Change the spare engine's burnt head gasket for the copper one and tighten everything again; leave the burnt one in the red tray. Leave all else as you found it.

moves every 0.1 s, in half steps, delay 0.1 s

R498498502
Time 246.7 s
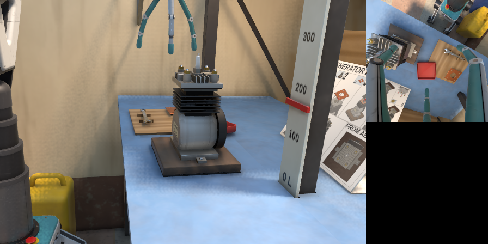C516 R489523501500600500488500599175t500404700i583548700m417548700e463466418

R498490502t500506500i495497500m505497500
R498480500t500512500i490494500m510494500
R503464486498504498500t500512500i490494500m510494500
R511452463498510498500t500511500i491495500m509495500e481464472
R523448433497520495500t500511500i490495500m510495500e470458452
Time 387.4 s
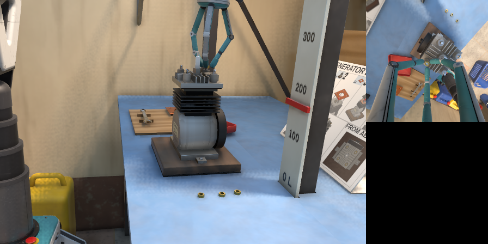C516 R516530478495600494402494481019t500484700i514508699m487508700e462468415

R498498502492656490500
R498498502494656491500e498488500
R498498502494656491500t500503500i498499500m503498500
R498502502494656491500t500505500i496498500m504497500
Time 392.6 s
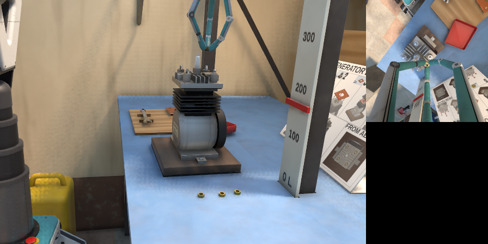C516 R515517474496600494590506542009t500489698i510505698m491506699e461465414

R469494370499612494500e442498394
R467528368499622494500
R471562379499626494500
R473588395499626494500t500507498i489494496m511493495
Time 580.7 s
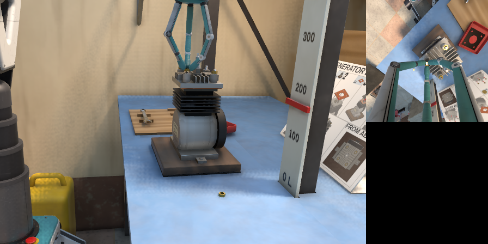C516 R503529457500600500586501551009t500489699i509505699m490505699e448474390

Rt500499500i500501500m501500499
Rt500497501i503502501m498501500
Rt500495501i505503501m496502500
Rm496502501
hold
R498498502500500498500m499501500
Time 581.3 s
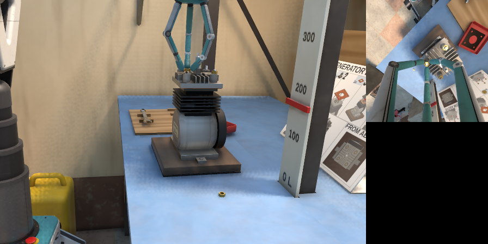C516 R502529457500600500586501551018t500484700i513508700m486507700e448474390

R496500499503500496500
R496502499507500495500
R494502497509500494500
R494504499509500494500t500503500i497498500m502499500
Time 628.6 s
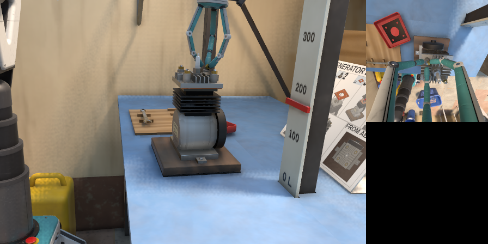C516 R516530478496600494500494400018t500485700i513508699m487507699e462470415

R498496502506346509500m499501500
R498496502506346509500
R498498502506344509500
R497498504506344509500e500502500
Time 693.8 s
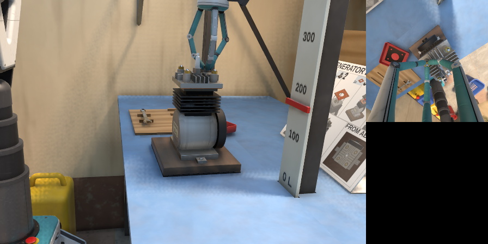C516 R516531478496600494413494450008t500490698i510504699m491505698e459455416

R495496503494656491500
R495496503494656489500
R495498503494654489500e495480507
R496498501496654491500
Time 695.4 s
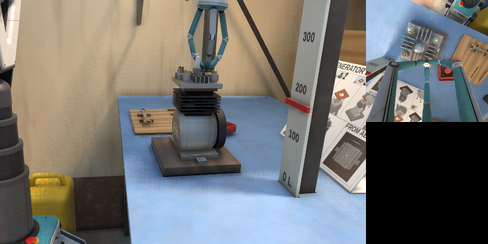C516 R516531478497600494488505599013t500486699i511505699m488506699e457447418

R498492502504352509500t500499500m499501500
R498496502504346509500m499501500e503518492
R498496502504346509500
R498498502504346509500
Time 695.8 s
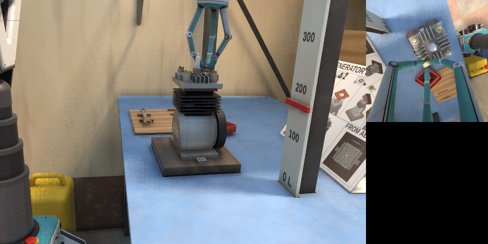C516 R516530478496600494420501560016t500485699i513507699m487507699e457450417

R497498504504344509500i501501500m499500500
R496498501506344509500t500499500
R498498502506344509500t500499501m499501501
R496498501506346509500e503518492
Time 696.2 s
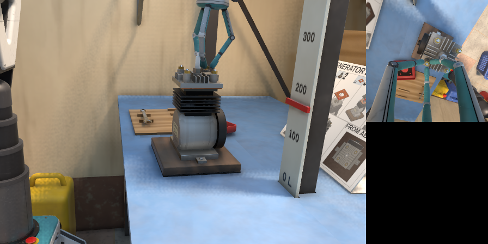C516 R516530478496600494403495478018t500485699i513508699m487507699e458453416

R498498502504346509500
R498496502504344509500
R498498502504344509500
R498498502506344509500
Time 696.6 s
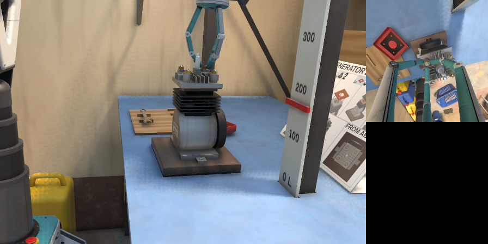C516 R516530478496600494455493411019t500484700i514508699m486508700e459455416

R498498502506344509500e505518497
R498498502506344509500
R497496504504344509500
R498496502504346509500
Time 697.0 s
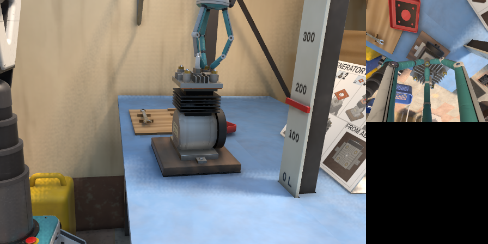C516 R516530478496600494539496408019t500484700i514508699m486507700e460458415

R498498500504346509500e504512501
R496498501504346509500
R497498504504344509500t500503500i499499501m503498500
R497500504504344509500t500506500i497498501m505497500
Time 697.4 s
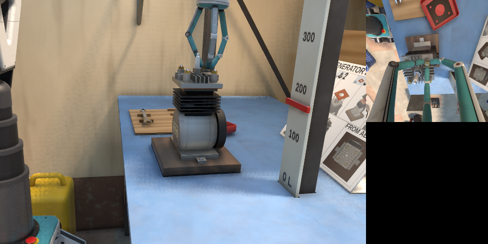C516 R516530478497600494596501470019t500484700i514508699m487508700e460460415

R498506502504352509500i496498500e503516496
R498506500502392509500t500501499i498499499m502499499
Rt500505497i494496497m508496496
Rt500510496i488493495m513493494
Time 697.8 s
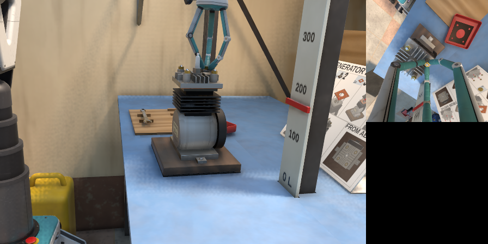C516 R516531478497600494590506543012t500488699i511506699m489506700e460462414

Rt500508497i490494496m511494496
R495498503
Rt500507498
R495498503500526498500
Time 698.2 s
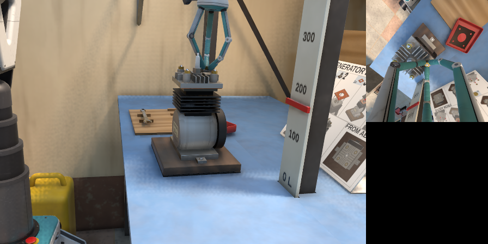C516 R516531478496600493587506548009t500490698i510506699m490506699e461462415

R497498504499572496500
R498498502498616491500
R498498502496640491500t500509497i489493496m513492495e498492500
R498498502494650491500t500508498i491494497m511493496
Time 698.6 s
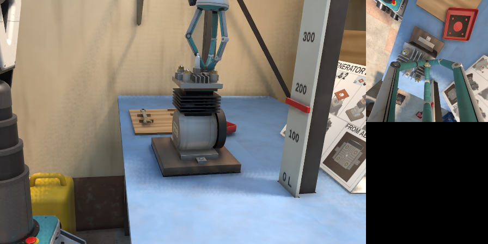C516 R516532478496600494599504510009t500490699i510506699m490506699e460462415

R497498504494654491500t500509497i489494496m512493495
R497498504494656491500t500510497i487493495m514492494
R498498502494656489500t500510496i486492494m515491493e496488499
R498498502494656489500
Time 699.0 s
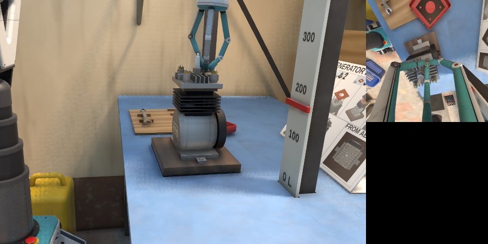C516 R516532478496600494572498431008t500490699i510506699m491506699e460460415

R498498502494656489500m514491494
R498498502496656489500
R498498502496654489500e496484501
R496498501496654491500
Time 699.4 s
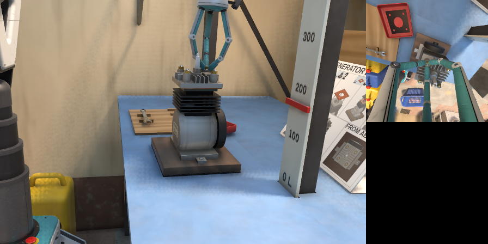C516 R516532478497600494493494400008t500490698i510506699m491505699e460458415

R496498501494656491500
R498498502494656491500
R498498502494656491500
R496498501494656491500
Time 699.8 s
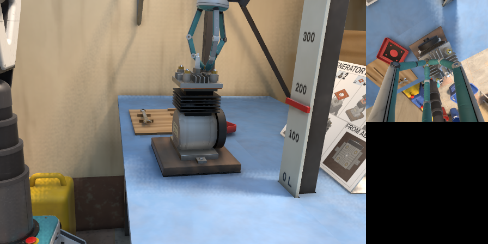C516 R516532478497600494419494441008t500490698i510505699m491505699e459455416

R496498501494656491500e495482505
R496498501494656491500
R496498501494654489500
R496498501494654489500
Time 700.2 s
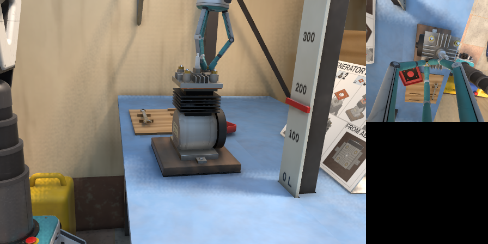C516 R516532478496600494403498524008t500489698i510505699m491505699e458452417

R496498501494654491500
R496498501496656491500e495480507
R496498501496656491500
R496496501496630491500t500506499i493497498m507496498
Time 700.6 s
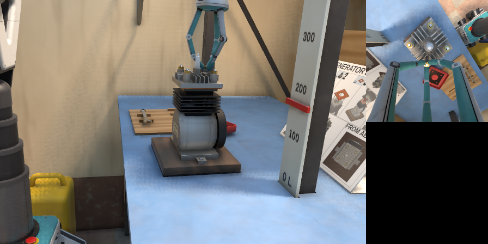C516 R516532478496600494456504589008t500489698i509505699m491505699e457450417

R496498501497584495500t500499500i501500500m501500500
Ri501500500m500501500
Rt500498500i502500500m499501500
Ri502501500
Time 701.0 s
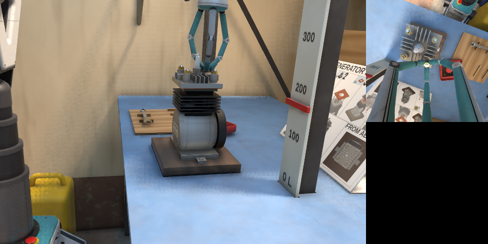C516 R516532478496600494501506600012t500488699i510506699m489506699e457447418

Rt500499500m500500499
R498494502500474500500
R498490502502428502500m500499499
R498488502505384507500
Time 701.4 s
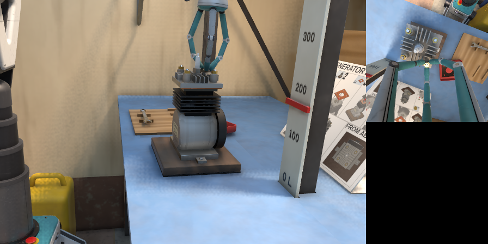C516 R516532478496600494495506600014t500486699i512506699m488506699e457447418

R497490504504358509500
R500494502504350509500
R498498502504346509500e507522495
R498498502504346509500
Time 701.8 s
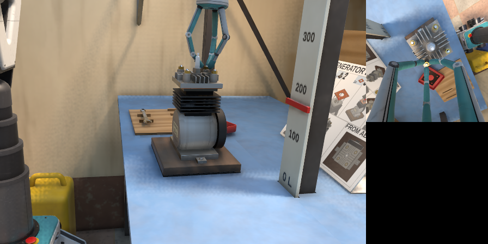C516 R516531478497600494427502568014t500486699i512506699m488505698e457450417

R495498503504344509500m499501501
R497498504504344509500t500499500i501501500m499502501
R498496502506344509500e507522495
R498496502506346509500
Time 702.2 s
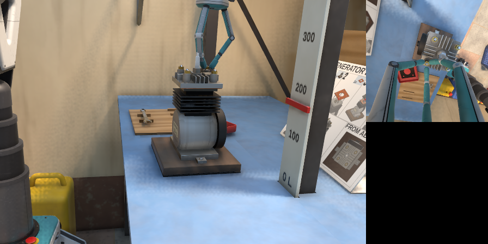C516 R516531478497600494401496488016t500486699i512507699m487507699e458453416

R498498500504346509500t500499500
R498498502504344509500
R498498502504344509500m499501500e505518497
R498498502504344511500
